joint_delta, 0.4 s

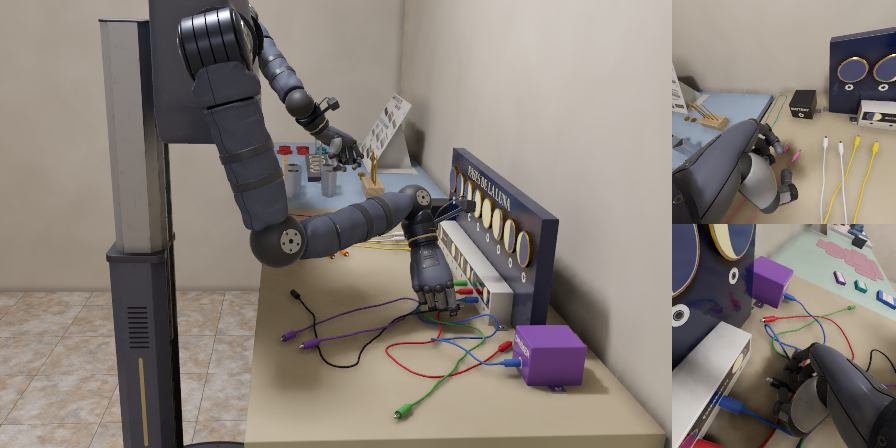R joints 15 7 -34 89 -18 -102 127, 497 -167 16, 29 13 -95, -3 -99 -15, 0, tips 18 35 106, 20 56 109, 6 45 62, -10 43 56, -22 42 51. L joints 25 100 -75 139 0 -49 136, 347 379 165, 22 -26 -94, -77 -64 0, 12, tips 17 -28 106, 18 -66 108, 6 -43 74, -10 -40 66, -21 -39 60. Torso joints 824. Base. Camera 186 -1346 558, 7 95 -30, 100 -7 2

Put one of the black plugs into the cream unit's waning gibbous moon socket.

R550478516419515515481499t501511494i501488492m500500500r500500500l501499500 L500500500500500500500501t500501501i500500500m500500500l500500500 B500500500
